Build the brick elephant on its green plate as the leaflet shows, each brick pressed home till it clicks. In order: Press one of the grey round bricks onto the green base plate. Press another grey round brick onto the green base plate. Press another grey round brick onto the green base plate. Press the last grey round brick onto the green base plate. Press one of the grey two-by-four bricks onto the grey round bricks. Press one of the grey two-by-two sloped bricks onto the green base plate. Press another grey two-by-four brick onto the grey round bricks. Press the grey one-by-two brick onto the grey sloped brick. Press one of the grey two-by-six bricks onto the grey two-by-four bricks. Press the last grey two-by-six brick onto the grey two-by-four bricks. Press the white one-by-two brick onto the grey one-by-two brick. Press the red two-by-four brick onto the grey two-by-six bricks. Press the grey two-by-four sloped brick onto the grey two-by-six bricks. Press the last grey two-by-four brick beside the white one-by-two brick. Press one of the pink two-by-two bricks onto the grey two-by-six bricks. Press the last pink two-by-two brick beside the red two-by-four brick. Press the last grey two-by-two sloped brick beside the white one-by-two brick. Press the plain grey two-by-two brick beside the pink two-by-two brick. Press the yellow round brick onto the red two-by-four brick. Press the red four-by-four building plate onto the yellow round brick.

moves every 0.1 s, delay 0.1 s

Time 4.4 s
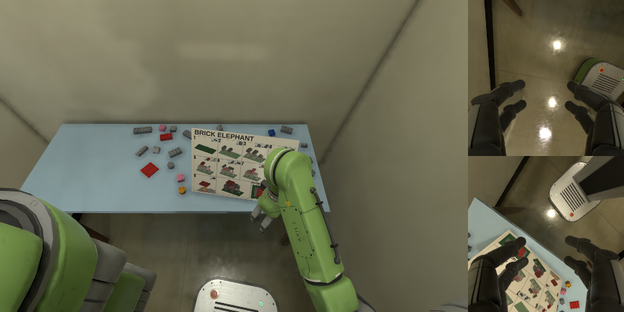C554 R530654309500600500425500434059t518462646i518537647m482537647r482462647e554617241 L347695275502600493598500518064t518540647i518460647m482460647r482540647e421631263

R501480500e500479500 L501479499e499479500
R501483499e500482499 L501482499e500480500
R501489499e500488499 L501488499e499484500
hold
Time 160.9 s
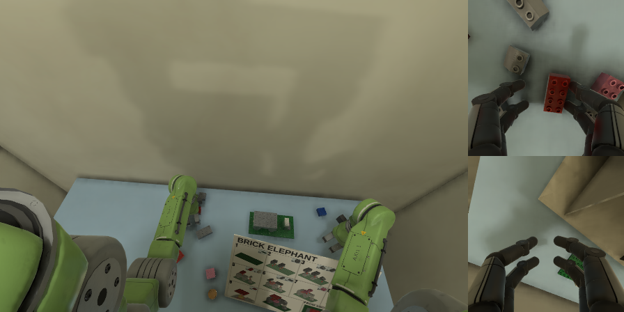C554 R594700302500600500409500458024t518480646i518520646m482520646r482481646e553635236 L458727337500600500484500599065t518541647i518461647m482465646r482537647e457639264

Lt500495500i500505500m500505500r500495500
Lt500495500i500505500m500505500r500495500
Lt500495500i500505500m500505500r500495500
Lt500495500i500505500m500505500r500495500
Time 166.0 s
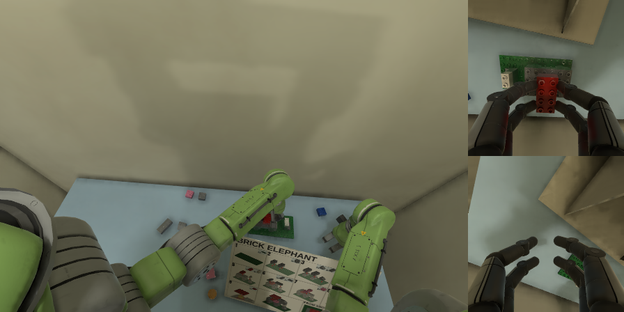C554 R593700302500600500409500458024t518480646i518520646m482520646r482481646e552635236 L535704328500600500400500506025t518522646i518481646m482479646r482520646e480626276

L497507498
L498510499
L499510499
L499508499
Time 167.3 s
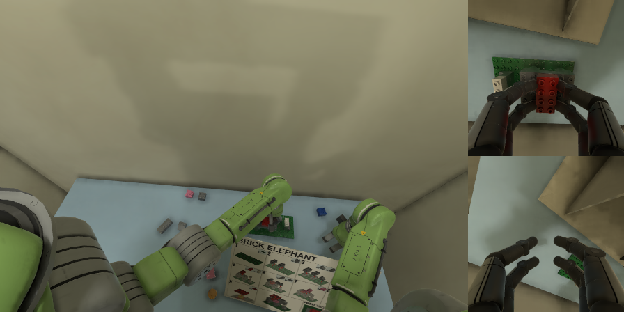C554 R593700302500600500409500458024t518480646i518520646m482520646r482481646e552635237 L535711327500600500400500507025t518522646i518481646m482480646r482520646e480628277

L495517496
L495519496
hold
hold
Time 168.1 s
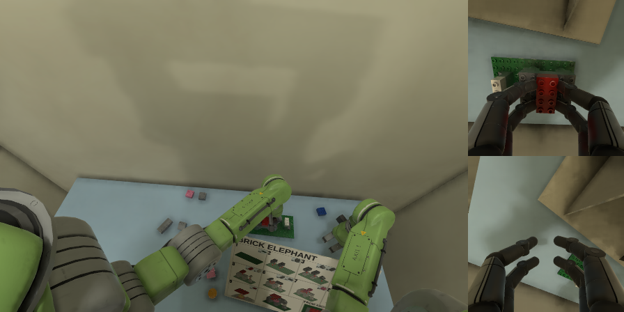C554 R593700302500600500409500458024t518480646i518520646m482520646r482481646e553635237 L535712328500600500400500507025t518521646i518481646m482480646r482520646e480628277

L498500499
hold
hold
L499500499
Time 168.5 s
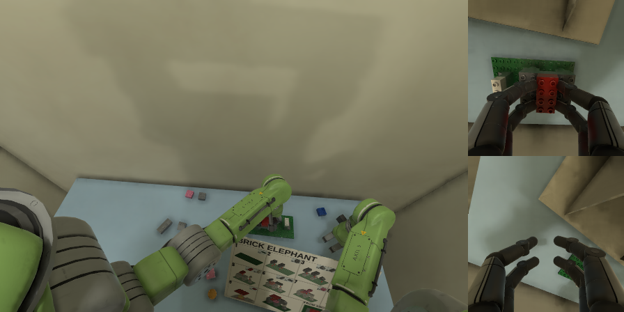C554 R593700302500600500409500458024t518480646i518520646m482520646r482481646e552635236 L534711327500600500400500507025t518522646i518481646m482480646r482520646e480628276

Lt500480492i500529487m500530487r500471487
Lt500493498i500511497m500511497r500489497
Lt500501500i500499500m500499500r500500501
L499500499t500501500r500501500
L499499499t500501500i500499500m500499500r500501500
L499498499t500502500i500499500m500499500r500501500
L499495499t500505500i500493500m500494500r500506500
L497489500500499500500t500511500i500485500m500487500r500513499
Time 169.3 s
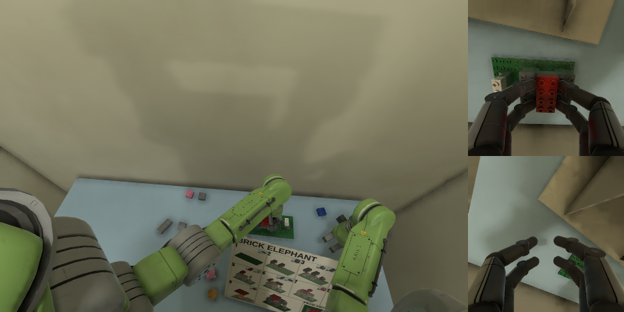C554 R593700302500600500409500458024t518480646i518520646m482520646r482481646e552635236 L534711327500600500400500507031t518525646i518478646m482477646r482523647e480628276

L494485501500496500500t500515500i500483500m500484500r500516500
L483482503500494500500t500517500i500482500m500482500r500518500
L471482505500492501500t500518500i500483500m500482500r500518500
L459487507501489501500t500516500i500483500m500483500r500517500
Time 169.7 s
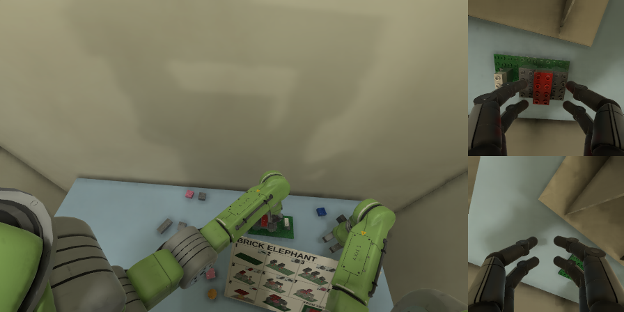C554 R593700302500600500409500458024t518480646i518520646m482520646r482481646e552635236 L531705328500600500400500502065t518541647i518460647m482461647r482540647e477627274

L450495509501488501500t500509500
L445502510500487501500t500504500
L445507510501487501500
L447510510501487502500
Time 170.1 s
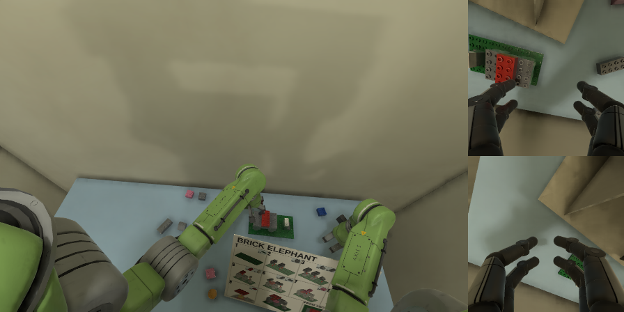C554 R593700302500600500409500458024t518480646i518520646m482520646r482481646e553635236 L511702331499600501401499484096t518556647i518444647m482444647r482556647e467627269

L447511509501487502500
L446512509502487502500
L446512509502487502500
L446511509502487501500
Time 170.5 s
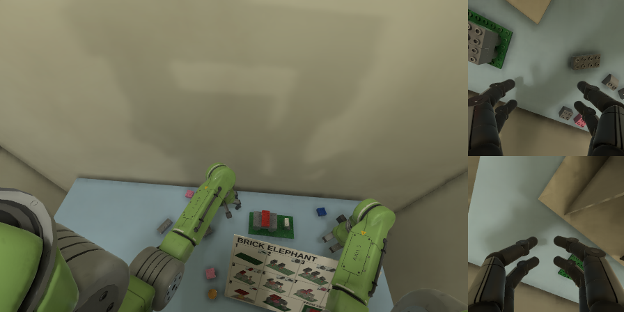C554 R593700302500600500409500458024t518480646i518520646m482520646r482481646e553635236 L487707336498600502406498465097t518556647i518444647m482444647r482556647e460629264

L446509508502487501500
L446508505502487502500
L445507503502487502500
L445507497502487501500
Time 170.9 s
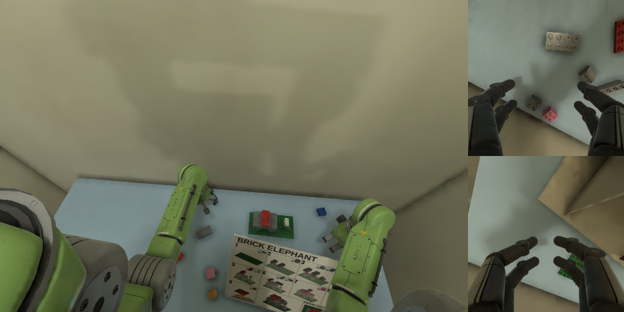C554 R594700302500600500409500458024t518480646i518520646m482520646r482481646e553635236 L464711339496600503415499447097t518556647i518444647m482444647r482556647e457631263

L446508490502487501500
L448508483502487502500
L451507480502488502500
L457507478501489502500
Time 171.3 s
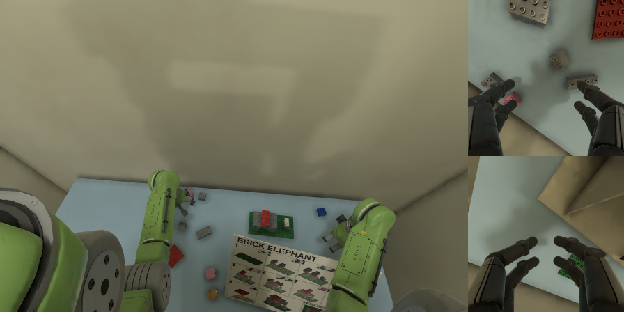C554 R594700302500600500409500458024t518480646i518520646m482520646r482481646e553635236 L441715335495600504427500432097t518556647i518444647m482444647r482556647e456632259

L465507480501490501500
L475506484501493501500
L484504489501496501500
L492501495500498501500
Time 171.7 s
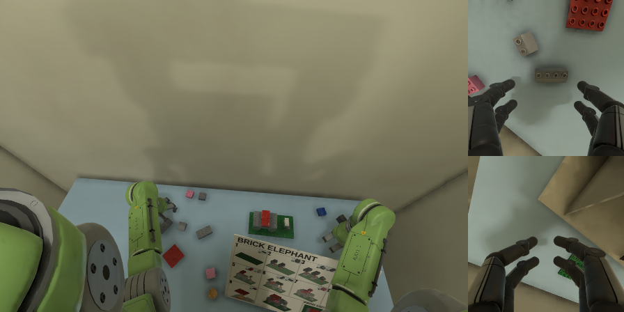C554 R594700302500600500409500458024t518480646i518520646m482520646r482481646e553635237 L425718327494600505437500422097t518556647i518444647m482444647r482556647e456633255

L498500498500499501500
hold
hold
L501505500t500496500i500502500m500502500r500498500
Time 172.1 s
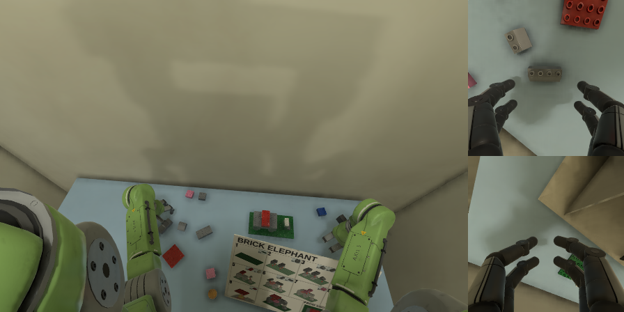C554 R594700302500600500409500458024t518480646i518520646m482520646r482481646e553635236 L423718326493600505439500421097t518556647i518444647m482444647r482556647e456633255

L503512499500499501500t500490500i500508500m500508500r500493500
L503517499t500488500i500512500m500512500r500489500
L501518499i500512500m500512500r500489500
L500513500t500495500i500512500m500512500r500489500
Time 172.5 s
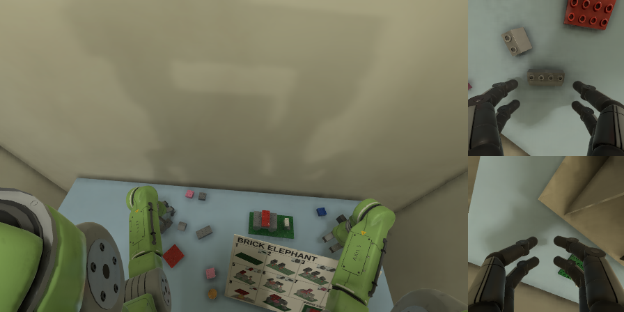C554 R594700302500600500409500458024t518480646i518520646m482520646r482481646e553635237 L424723326492600505440499420081t518547647i518451647m482451647r482550647e456634256

L500508499t500497500i500511500m500510500r500489500
Lt500496500i500505500m500505500r500495500
Lt500496500i500504500m500504500r500495500
Lt500496500
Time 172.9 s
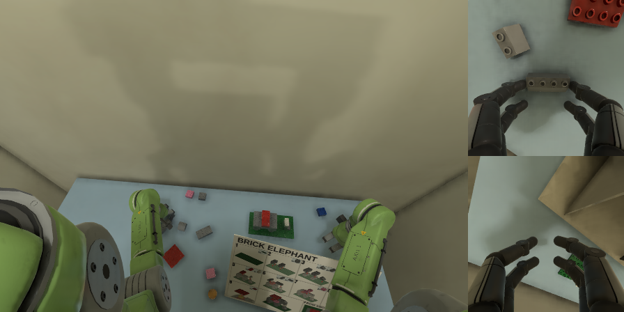C554 R594700302500600500409500458024t518480646i518520646m482520646r482481646e553635236 L424727326492600505440499420062t518541647i518463647m482463647r482538647e455635257

Lt500495500i500509499m500509499r500491499
Lt500484497i500525494m500523494r500477494
Lt500474493i500539486m500535487r500465487
L502497501t500472492i500540485m500530488r500470488
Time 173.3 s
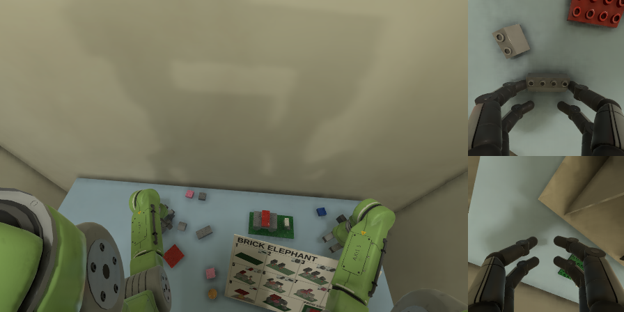C554 R594700302500600500409500458024t518480646i518520646m482520646r482481646e553635236 L424727326492600505440499420058t518539647i518465646m482479643r482521644e455635257

L507493504t500467490i500545482m500521491r500479491
L514486507500498500500m500511497r500489497
L520480510500496500500
L529476513500494499500i500545483m500511495r500489495
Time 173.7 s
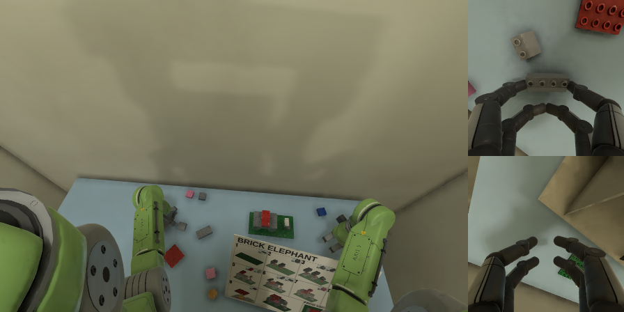C554 R594700302500600500409500458024t518480646i518520646m482520646r482481646e553635236 L429723328492600505441499419057t518538646i518465646m482495639r482506639e456634256

L537473514500493499500
L543474513500492499500
L547478510500492499500
L550483506499492499500
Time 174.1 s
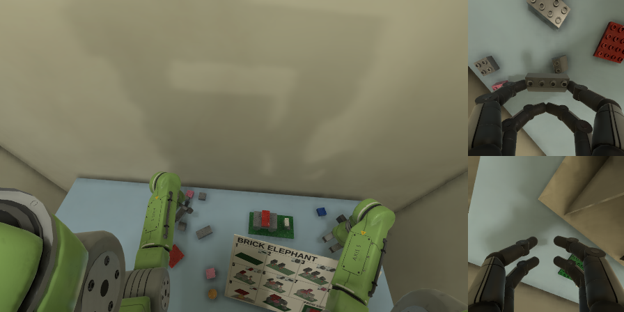C554 R594700302500600500409500458024t518480646i518520646m482520646r482481646e553635236 L445712335491600505451500413057t518538646i518465646m482495639r482506640e456631257

L552487503499492499500
L553490501500491499500
L554493499500491498500
L554496497499492498500
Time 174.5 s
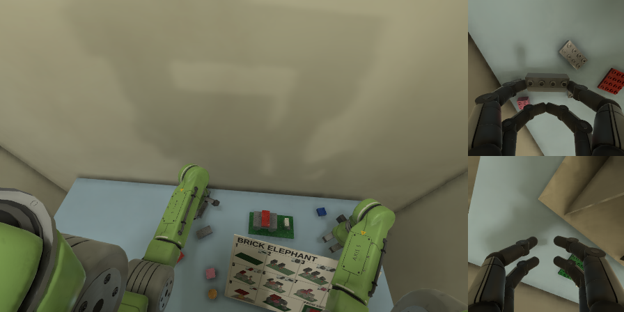C554 R594700302500600500409500458024t518480646i518520646m482520646r482481646e553635236 L468706336491600503462500407057t518538646i518465646m482495639r482506640e457628260

L554497497499492499500
L554498495500492499500
L554498492500492499500
L553498489499492499500
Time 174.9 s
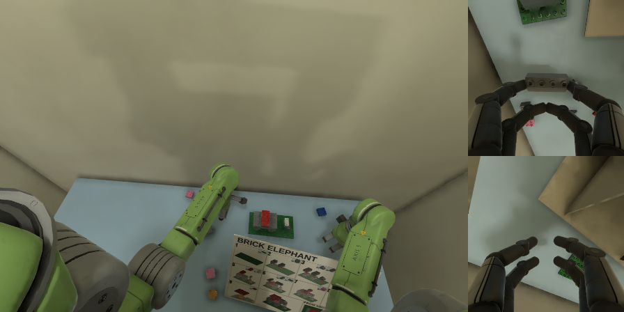C554 R593700302500600500409500458024t518480646i518520646m482520646r482481646e553635236 L492705335491600502474500404057t518538646i518465646m482495639r482506640e462626266

L552498488500492499500
L548498489500492499500
L542498490500493498500
L532498491499495498500
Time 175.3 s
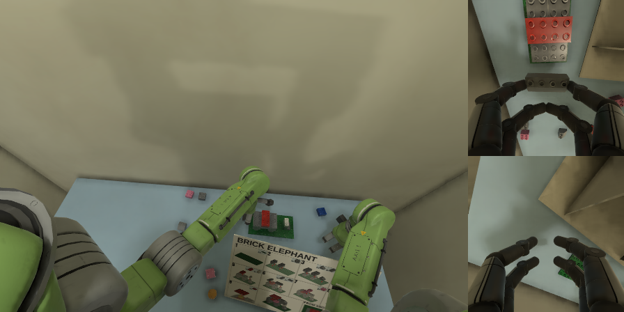C554 R593700302500600500409500458024t518480646i518520646m482520646r482481646e552635236 L514705330491600501485500401057t518538646i518465646m482495639r482506640e470624272

L522499494499497499500
L513499497500498499500
hold
hold
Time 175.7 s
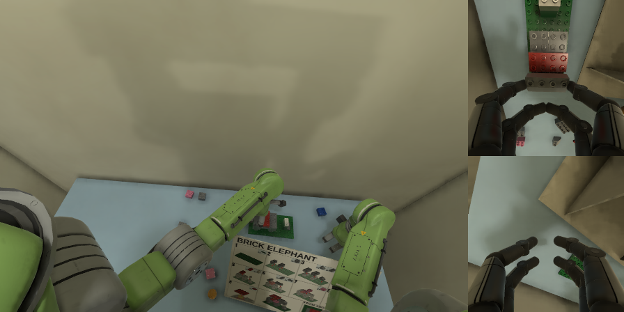C554 R593700302500600500409500458024t518480646i518520646m482520646r482481646e552635236 L522704328492600500490499401057t518538646i518465646m482495639r482506640e475623274

hold
L499499499
hold
L498501499
L496503499500499500500
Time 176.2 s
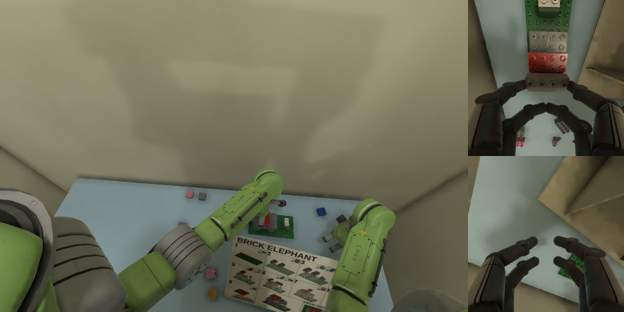C554 R593700302500600500409500458024t518480646i518520646m482520646r482481646e552635236 L522704328492600500490499401057t518538646i518465646m482495639r482506640e475623274

L496507499
L498510499
L501510499
L502508499
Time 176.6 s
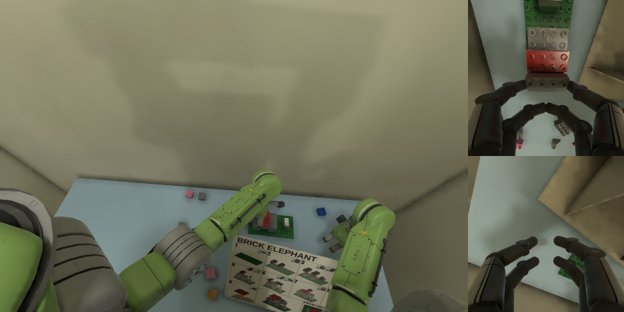C554 R593700302500600500409500458024t518480646i518520646m482520646r482481646e552635236 L521707328492600500491499400057t518538646i518465646m482495639r482506640e475624274

L501505499
L499504499
L499502499
hold
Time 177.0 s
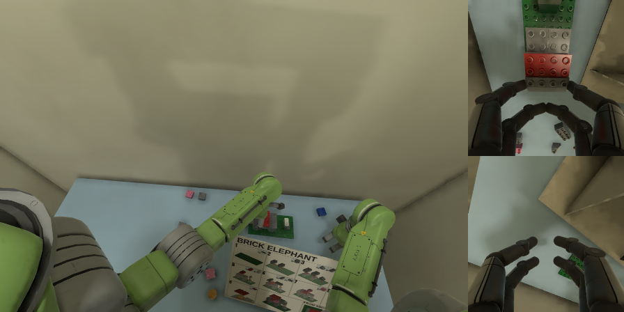C554 R593700302500600500409500458024t518480646i518520646m482520646r482481646e552635236 L522710328492600500491499400057t518538646i518465646m482495639r482506640e476625275

hold
L499503499
L498506498
L497511497
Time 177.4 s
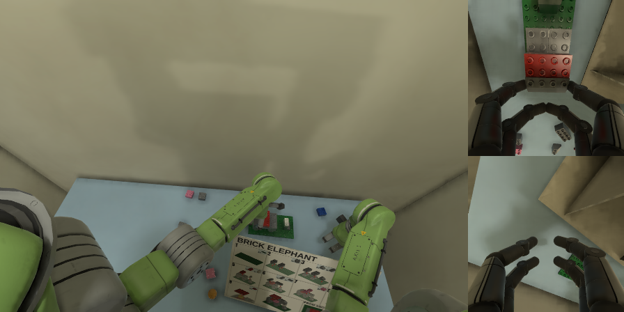C554 R593700302500600500409500458024t518480646i518520646m482520646r482481646e552635236 L522711328492600500491499400057t518538646i518465646m482495639r482506640e476625275

L496515496
L496514496
hold
L497508498
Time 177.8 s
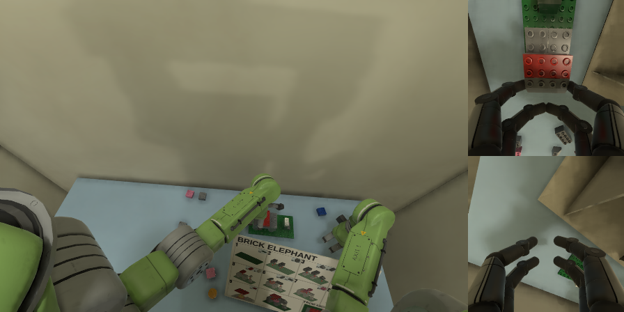C554 R594700302500600500409500458024t518480646i518520646m482520646r482481646e553635237 L523712329494600501491500400057t518537646i518464646m482495639r482506640e476625276

L498504498
L498502499
L499501499
hold
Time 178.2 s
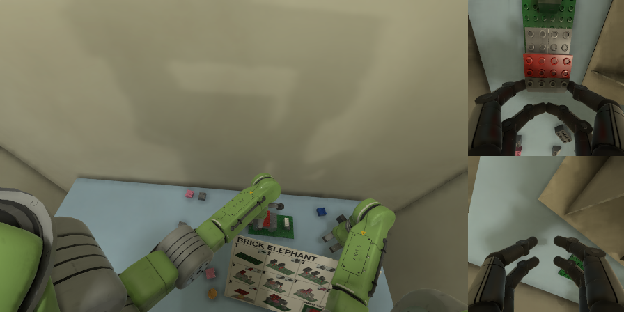C554 R593700302500600500409500458024t518480646i518520646m482520646r482481646e552635237 L522711328493600500491500400057t518537646i518465646m482495639r482506640e476625275

L499501499
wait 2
Lt500483497i500525494m500506497r500494497
Lt499500500i500501500m500501500r500499500
Lt500501500i500499500m500499500r500501500
Lt500501500i500499500m500499500r500501500
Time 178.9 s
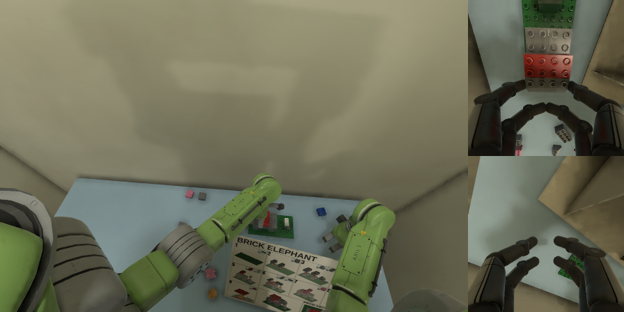C554 R593700302500600500409500458024t518480646i518520646m482520646r482481646e552635236 L522711328492600500491500400060t518539646i518463646m482494640r482507640e476625275

Lt500501500i500499500m500498500r500502500
L499499499t500502500i500498500m500498500r500502500
Lt500508500i500492500m500483504r500516504
Lt500510500i500489500m500472505r500528505
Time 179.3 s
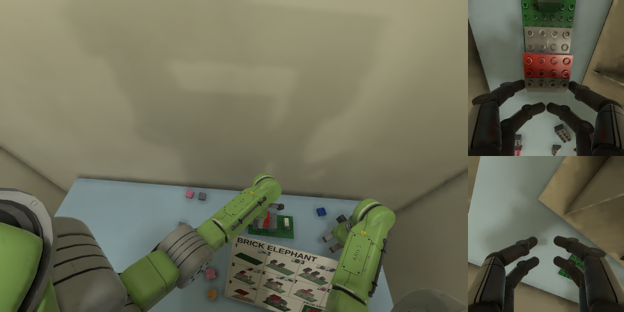C554 R593700302500600500409500458024t518480646i518520646m482520646r482481646e552635236 L522712328492600500491499400065t518541646i518461646m482491640r482510640e476625275

L499498499t500506500i500493500m500471505r500529505
L499495499t500500501i500499500m500479503r500520503
L498490499t500497500i500503500r500511501
L494486499t500496500m500495500
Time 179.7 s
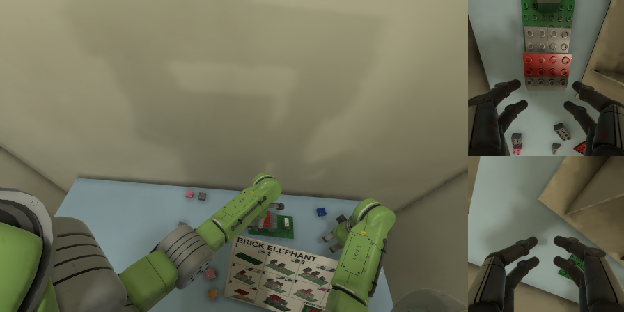C554 R593700302500600500409500458024t518480646i518520646m482520646r482481646e552635236 L522710328492600500491499400079t518548647i518453647m482460647r482540647e476625275

L485482497500498500500t500496500
L474480494500495499500
L462483491501491499500i500501500m500499500r500501500
L453488489501487499500e470500473
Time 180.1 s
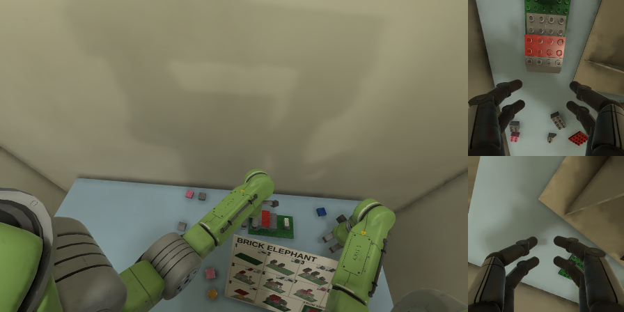C554 R593700301500600500409500458024t518480646i518520646m482520646r482481646e552635236 L514702326493600500496500400073t518544647i518455647m482457646r482543647e470623270

L449493489500485498500
L447498489500484498500
L448504488501484499500
L449509488501484499500
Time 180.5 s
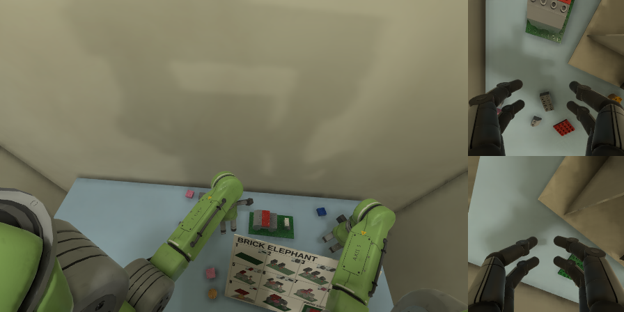C554 R594700302500600500409500458024t518480646i518520646m482520646r482481646e553635237 L492700322497600500518501402072t518543647i518456647m482457646r482543647e458622257

L455517490500485499500
L462524491500486499500
L473529494500488500500
L483531496500491500500
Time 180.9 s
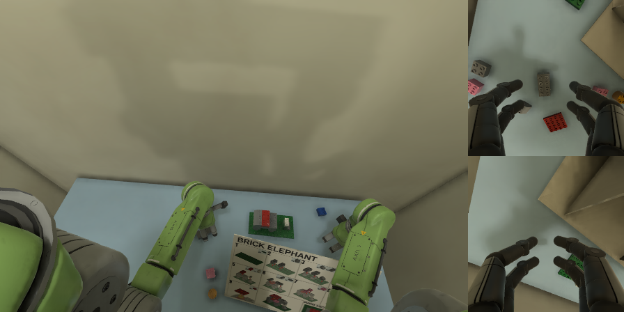C554 R594700302500600500409500458024t518480646i518520646m482520646r482481646e553635237 L474708317500600500540500408072t518543647i518456647m482457646r482543647e454623247

L491525498501495500500
L496517499501498500500
L499508499
L500502499
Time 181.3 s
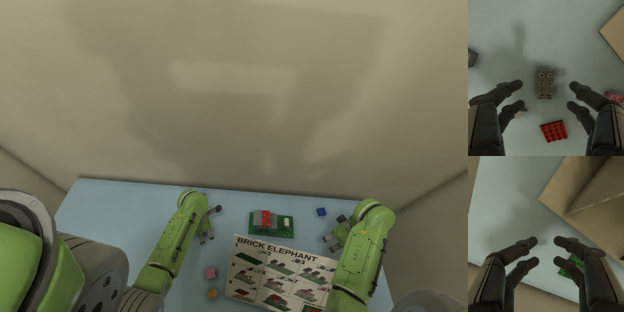C554 R594700302500600500409500458024t518480646i518520646m482520646r482481646e553635236 L471718317500600500546500411072t518543647i518456647m482457646r482543647e455626247

hold
hold
L500506500t500497500i500503500m500503500r500497500
L500513500t500495500i500505500m500505500r500495500
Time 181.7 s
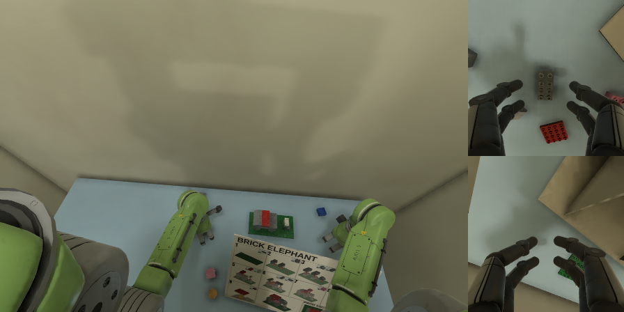C554 R593700302500600500409500458024t518480646i518520646m482520646r482481646e553635237 L471718317500600500546500411072t518543647i518456647m482457646r482543647e455626247

L499517500t500495500i500505500m500505500r500495500
L499518500t500495500i500505500m500505500r500495500
L500514499t500495500i500505500m500505500r500495500
L500507499t500495500i500505500m500505500r500495500
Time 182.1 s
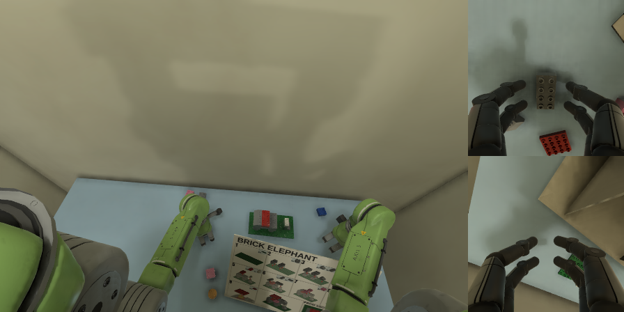C554 R594700302500600500409500458024t518480646i518520646m482520646r482481646e553635236 L471726317500600500546500411060t518537647i518462647m482462646r482538647e455629249

L500502499t500495500i500505500m500505500r500495500
Lt500495500i500505500m500505500r500495500
L500500499t500495500i500505500m500505500r500495500
Lt500495500i500505500m500505500r500495500
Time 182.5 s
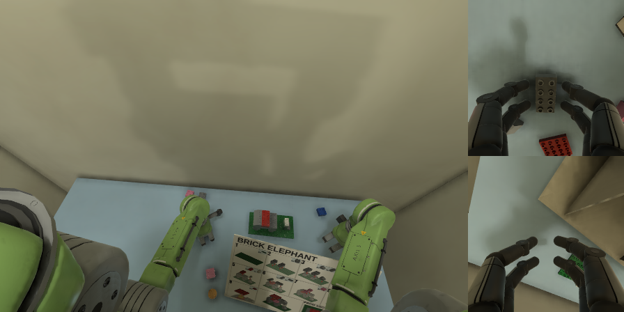C554 R593700302500600500409500458024t518480646i518520646m482520646r482481646e553635237 L471727317500600500546500411047t518531647i518468647m482468647r482532647e455630250

Lt500495500i500505500m500505500r500495500
Lt500495500i500505500m500505500r500495500
Lt500495500i500505500m500505500r500495500
Lt500495500i500505500m500505500r500495500
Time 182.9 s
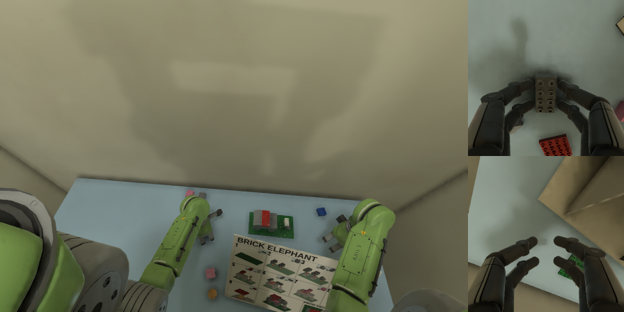C554 R593700302500600500409500458024t518480646i518520646m482520646r482481646e553635236 L471727317500600500546500411035t518524647i518473647m482474647r482526647e455630250

Lt500495500i500505500m500505500r500495500
Lt500499500i500505500m500505500r500495500
L500494500t500497499i500504499m500503499r500497499
L500487500t500486495i500519493m500518493r500482493
